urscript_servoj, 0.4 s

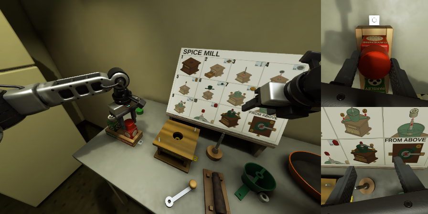R joints 118 72 -97 134 -105 85 70, 421 -273 1067, 61 -8 -78, -14 -99 -1, 61. L joints 87 42 -85 98 -92 94 -68, 462 179 928, 0 0 -100, -82 57 0, 47. Torso joints 377. Base. Camera 128 8 1266, 81 7 -58, 9 -100 0
servoj([2.0656, 1.2648, -1.6848, 2.3423, -1.8398, 1.4840, 1.2237]) # right
rq_move(113) # right
servoj([1.5154, 0.7299, -1.4775, 1.7141, -1.6093, 1.6329, -1.1943]) # left
rq_move(147) # left
set_torso([0.377])
set_base([0.000, 0.000, 0.0000])

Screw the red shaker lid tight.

servoj([1.5094, 0.7313, -1.4721, 1.7122, -1.6081, 1.6330, -2.0544]) # left
rq_move(161) # left
set_base([0.000, 0.000, -0.0002])
